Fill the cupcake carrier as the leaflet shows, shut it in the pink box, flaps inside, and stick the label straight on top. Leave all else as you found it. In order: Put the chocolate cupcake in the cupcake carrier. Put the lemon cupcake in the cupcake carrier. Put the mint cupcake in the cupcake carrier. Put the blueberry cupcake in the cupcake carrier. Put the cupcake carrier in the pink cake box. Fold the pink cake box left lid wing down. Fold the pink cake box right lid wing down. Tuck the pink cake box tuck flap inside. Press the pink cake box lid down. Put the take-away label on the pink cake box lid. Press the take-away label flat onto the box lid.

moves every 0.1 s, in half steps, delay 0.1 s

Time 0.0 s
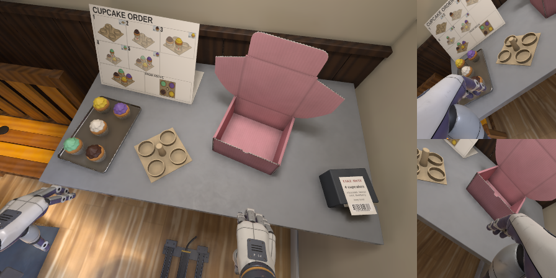C563 R520633252500600500517500599096t515488623i521606624m504606625r487607622l472604602e575623183 L411628263500600500483500401096t515512623i521394624m504394625r487393622l472396602e333614217

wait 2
Li501500500r500511501l500502501
Li502500500m501500500r500542494l502524507
Li502500500m502500500r502563467l506554496
Lr503550448l507560468
Lr502522458l505537455
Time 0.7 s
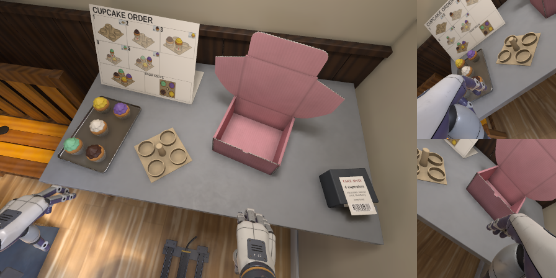C563 R520633252500600500517500599096t515488623i521606624m504606625r487607622l472604602e575623183 L411628263500600500483500401096t515512623i523395624m506394625r489458589l477451596e333614217

Ll501510466
Ll500500486
Lr500500498l500498495
Lr500499496l500499497
Ri501500500r500489501l500498501 Lr500499496l501500498
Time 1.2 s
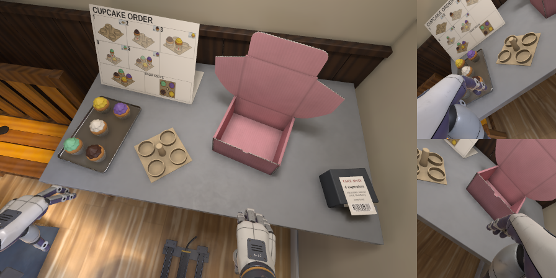C563 R520633252500600500517500599096t515488623i521606624m504606625r487607622l472604602e575623183 L411628263500600500483500401096t515512623i523394624m506394625r490461569l478461561e333614217

Ri502500500m501500500r500458494l502476507
Ri502500500m502500500r502437467l506446496
Rm502500500r503451448l507440468
Rl505463455
Rl501490466
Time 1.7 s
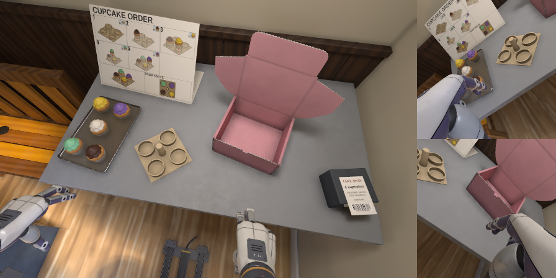C563 R520633252500600500517500599096t515488623i523606624m506606625r490540574l479538576e575623183 L411628263500600500483500401096t515512623i523394624m506394625r490460566l479461560e333614217

Rl500500486
Rr500500495l500501494
R500494500 L500494500
R500482500r500500498e500482500 L500482500e500482500
R500464500r500500499e500464500 L500464500e500464500
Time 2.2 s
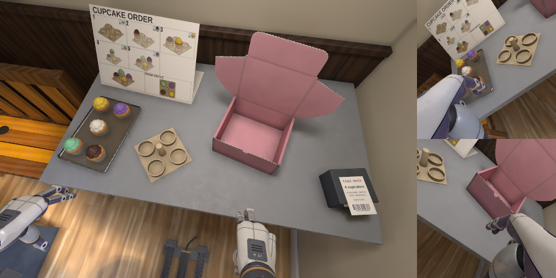C563 R520632252500600500516500599096t515488623i523606624m506606625r490540567l479539560e575621183 L411627263500600500483500401096t515512623i523394624m506394625r490460566l479461560e333612217

R500450500e499452502 L500450500e502452501
R501446498e499452504 L501446498e501452502
R500456500e499458502 L500456500e501458502
R500464500e500464500 L500466500e500464500
R500466500e500464500 L500466500e500464500
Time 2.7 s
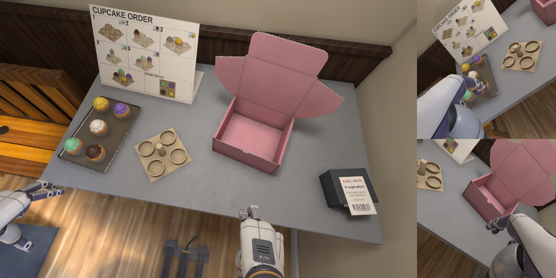C563 R520620252500600500517500599096t515488623i523606624m506606625r490540566l479539560e575610183 L411615263500600500483500401096t515512623i523394624m506394625r490460566l479461560e334601217

R500470500e501468498 L500470500e498468499
Re502478494 L500484500e497478497
hold
hold
hold
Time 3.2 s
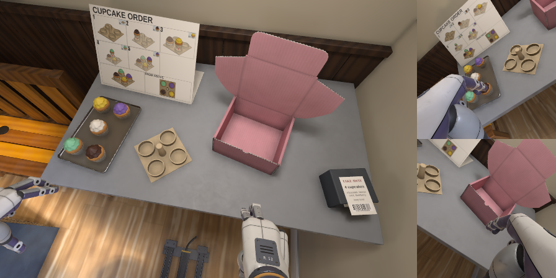C563 R520616252500600500517500599096t515488623i523606624m506606625r490540566l479539560e575605183 L411611263500600500483500401096t515512623i523394624m506394625r490460566l479461560e333596217

hold
B501500499
B508500491
B521500477
B536500461
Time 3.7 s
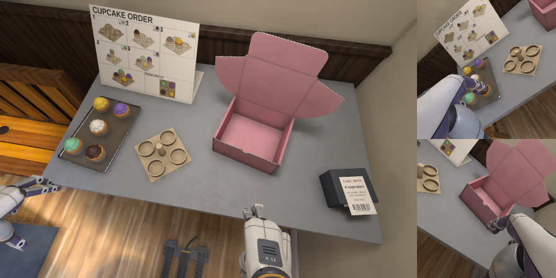C563 R523615252500600501519499598096t515488623i523606624m506606625r490540566l479539560e577605182 L415610267500600501480501402096t515512623i523394624m506394625r490460566l479461560e337596224

B548501448
B557503439
B559506436
B556508438
B550510443
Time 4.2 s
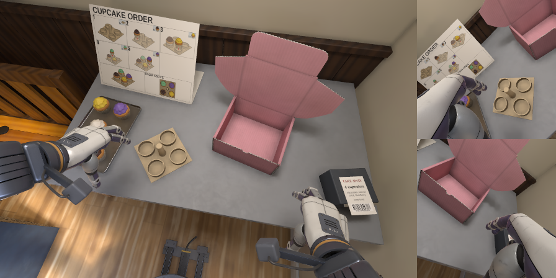C563 R553616263500600500540500592096t515488623i523606624m506606625r490540566l479539560e590605181 L451611301500600500460500409096t515512623i523394624m506394625r490460566l479461560e364596274

B539510454
B527508467
B513504484
hold
hold
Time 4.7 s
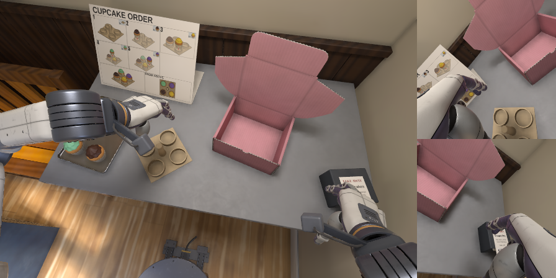C563 R565616265500600500550500587096t515488623i523606624m506606625r490540566l479539560e593605180 L467611313500600500450499413096t515512623i523394624m506394625r490460566l479461560e378596296

hold
hold
hold
hold
hold
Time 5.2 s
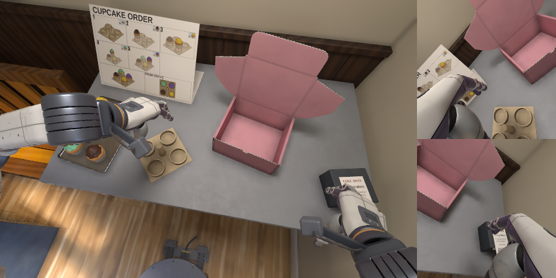C563 R565616264500600500549500587096t515488623i523606624m506606625r490540566l479539560e593605180 L467611312500600500451500413096t515512623i523394624m506394625r490460566l479461560e378596295

hold
hold
hold
L482510503500502500500t500492501i500508501m500508500
L462522507t500489501m500511500
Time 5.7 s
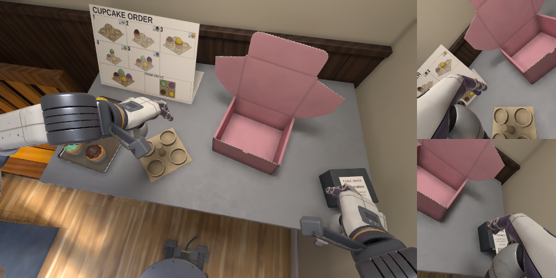C563 R565616264500600500549500587096t515488623i523606624m506606625r490540566l479539560e593605180 L466612313500600500450500413096t515510624i523397625m506396625r490460566l479461560e376596295

L434536509500504500500t500492501i501507501m500505500
L417546512500506500500t500499500i501501500
L406554515500508500500t500491501i500505500m500504500r500500499l500500499
L403556517500508500500t500499500i500502500m500503500
L403556517500506500500t500490501i500504501m500505500
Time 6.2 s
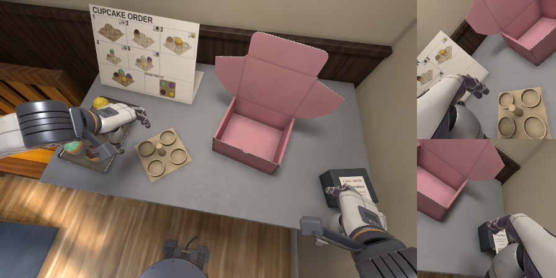C563 R565616264500600500549500587096t515488623i523606624m506606625r490540566l479539560e593605180 L445624316500600500445500416077t515498625i524406626m506405625r490460566l479461559e352595277

L403556517500506500500t500504500i500499500m501500500
L401556518500506500500m500499500l500500501
L401554518500508500500t500505499
L403554517500508500500
L405554517501506498500e474462436
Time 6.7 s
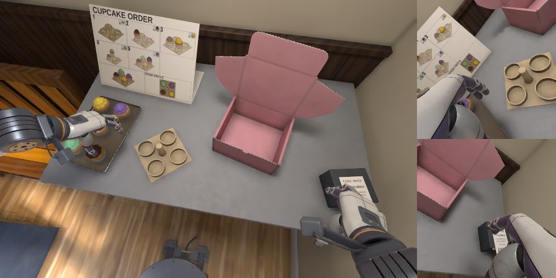C563 R565616264500600500549500587096t515488623i523606624m506606625r490540566l479539560e593605180 L419638320499600500440500420081t515501625i524405626m506405625r490460566l479461560e337581254

L407554516501506498500
L414548516500506500500
L432538511r500500501
L456526508500504500500
L478514504
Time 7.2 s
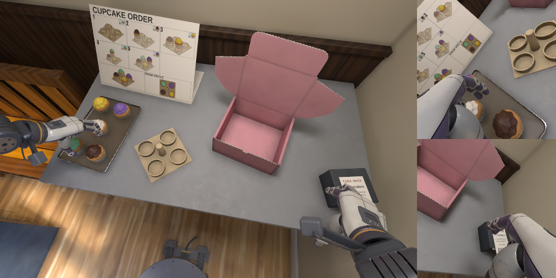C563 R565616264500600500549500587096t515488623i523606624m506606625r490540566l479539560e593605180 L400649323500600500436500423081t515501624i524405626m506405625r490460566l479461560e334576245

hold
hold
hold
L506518495t500495500i500504500m500505500
L511536491
L509556490t500495500i500504500m500505500
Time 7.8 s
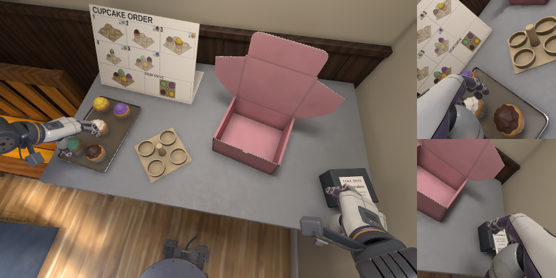C563 R565616264500600500549500587096t515488623i523606624m506606625r490540566l479539560e593605180 L399652323500600500436500423076t515499624i524407626m506407625r490460566l479461560e334576246

L506564495t500495500i500504500m500505500
L502560499t500495500i500504500m500505500
L500544500t500495500i500504500m500505500
L500522500t500496500i500504500m500505500
Lt500496500i500504500m500505500
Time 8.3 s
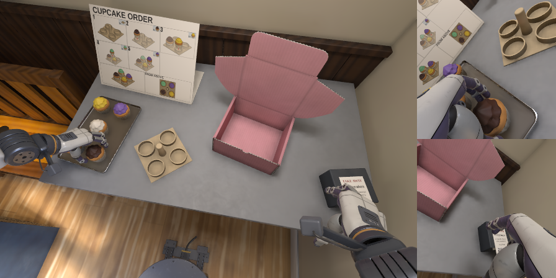C563 R565616264500600500549500587096t515488623i523606624m506606625r490540566l479539560e593605180 L400666322500600500436500423062t515491624i524414626m506415625r490460566l479461560e335579250

Lt500496500i500504500m500505500
L500500500t500496500i500505500m500505500
Lt500501500i500505500m501500500
Li500505500
Lt500496500i500501500m500502500r500499499l500500499
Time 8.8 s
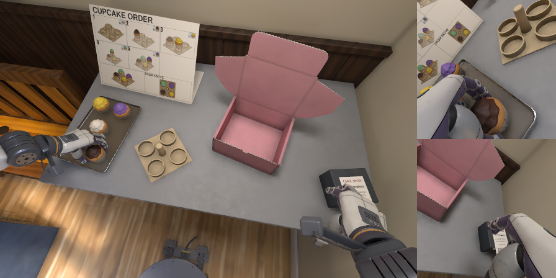C563 R565616264500600500549500587096t515488623i523606624m506606625r490540566l479539560e593605180 L400666322500600500436500423056t515490624i524420626m507419626r490460566l479461560e335579251

Lt500490499i500501499m500505499r500499498l500499498
Lt500485499i499503500m500507499r500500497l501500497
Lt500488499i499505500r500500497l501499497
Lt500488499i499507500m500508499r500500497
Li500507499r500500497l501500498
L500496500t501489499r500500497l500500498
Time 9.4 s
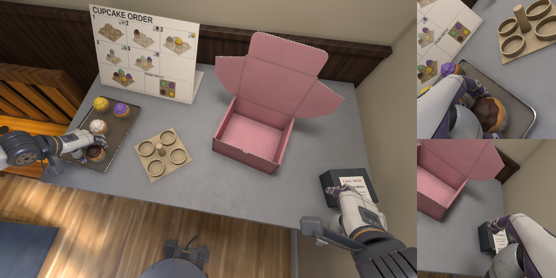C563 R565616264500600500549500587096t515488623i523606624m506606625r490540566l479539560e593605180 L400666322500600500436500423050t515486624i523421626m507421626r490460562l479460556e335579251

L500480500
L500460500i500504500r500499497l500500498
L500432500
L506412500r500499497l500499498
L528410504t500488498i499506499m499507498l500499498
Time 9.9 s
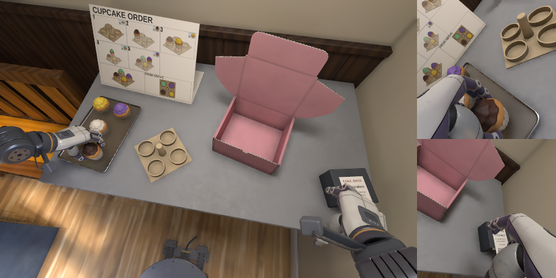C563 R565616264500600500549500587096t515488623i523606624m506606625r490540566l479539560e593605180 L400656322500600500436500423047t516485624i524422626m507423626r490459558l479460553e334576246

L556426509
L583456515m500507498r499499499l500499499
L599486519
L607502520
L607504518
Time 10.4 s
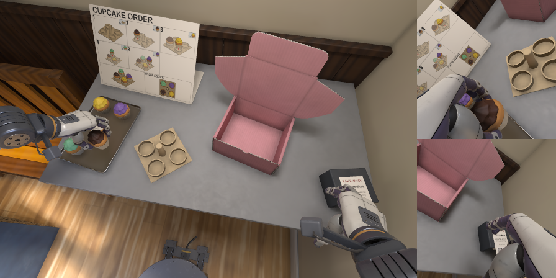C563 R565616264500600500549500587096t515488623i523606624m506606625r490540566l479539560e593605180 L419643325500600500436500423045t516483624i523424625m506424625r490458556l478458551e339585259

L604504517
L592504515
L572502511
L548500506
L522500503
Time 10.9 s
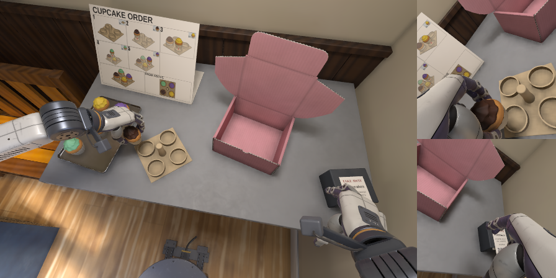C563 R565616264500600500549500587096t515488623i523606624m506606625r490540566l479539560e593605180 L442644329500600500436500423044t516483624i523424625m507424625r490458556l478458551e352599276

L506500500
L500500500
hold
L500504500
L500522500
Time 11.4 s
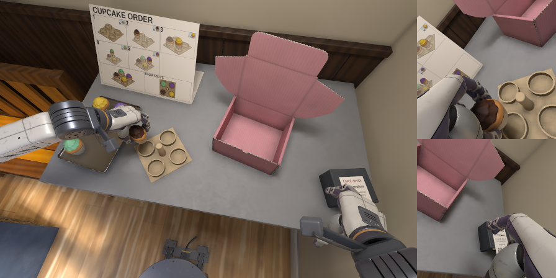C563 R565616264500600500549500587096t515488623i523606624m506606625r490540566l479539560e593605180 L444644330500600500436500423043t516483624i523424625m507424625r490458556l478458551e352599277

L500544500
L500568500e502508501
L500582500
L500572500
L501554498
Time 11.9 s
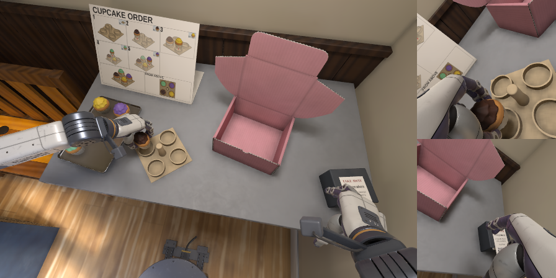C563 R565616264500600500549500587096t515488623i523606624m506606625r490540566l479539560e593605180 L444659330500600500436500423043t516483624i523424625m507424625r489458556l478458551e353602277

L500536500
L498524499
L500514500
hold
hold
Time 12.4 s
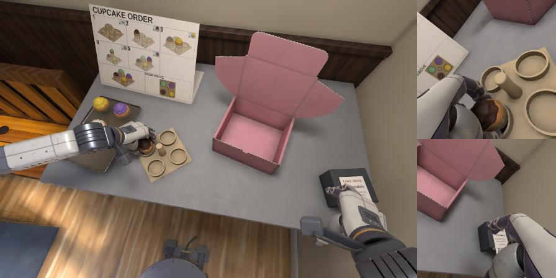C563 R565616264500600500549500587096t515488623i523606624m506606625r490540566l479539560e593605180 L444666330500600500436500423043t516483624i523424625m507425625r490458556l478458551e353604277

hold
L500500500t500495500i500502500m500503500
L500498500t501500500i500500501m500501500
L500498500t500502500i500498500m500498500
L500496500t500504500i500496500m500496500
L500482500t499510500i500489500m500489500r500501502l500501501
L500464500t499518500i500483500m500482500r501503503l500500503
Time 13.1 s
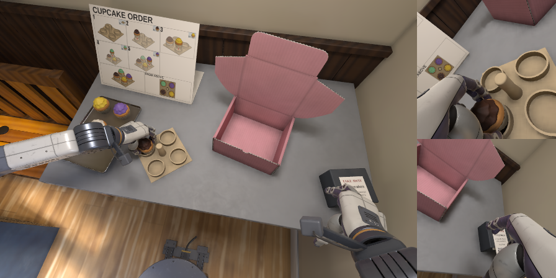C563 R565616264500600500549500587096t515488623i523606624m506606625r490540566l479539560e593605180 L444665330500600500436500423054t515488624i523419626m507419625r490458556l478459551e353604277

L497440503t500514500m500486500r500501506l500501503
L491424510t500507500r500500504l501503504
L469432528500502500500r500501503l501502505
L445454550500506500500r500500502
L428478566500508500500r500500502
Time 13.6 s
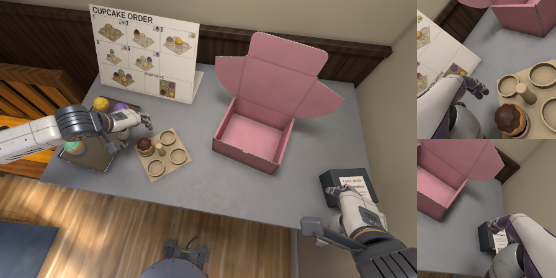C563 R565616264500600500549500587096t515488623i523606624m506606625r490540566l479539560e593605180 L438649335500600500435500424081t515502624i523405625m507405625r490461563l478461558e350598275

L424494571500508500500r500500502l500500502
L422502570500506500500r500500502
L422502570500508500500r500500502
L423502569500508500500l501500500
L423502569500508500500
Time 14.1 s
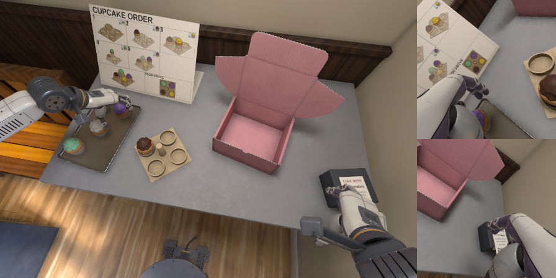C563 R565616264500600500549500587096t515488623i523606624m506606625r490540566l479539560e593605180 L417649353500600500429500429081t515502624i523405625m507405625r490460566l478461560e349597273

L422504570499508502500
L425502569502508501500
L428502566502508501500e525508527
L436500560
L453500544501504502500
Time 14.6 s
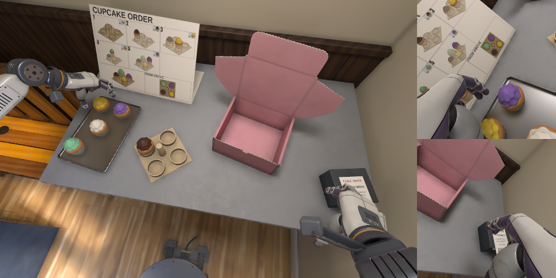C563 R565616264500600500549500587096t515488623i523606624m506606625r490540566l479539560e593605180 L398649371500600500425500434081t515502624i523405625m507405625r490460566l479461560e355600279

L469502528499504502500
L483500514
hold
hold
L500500500
L500504500t500494500i500505500m500505500
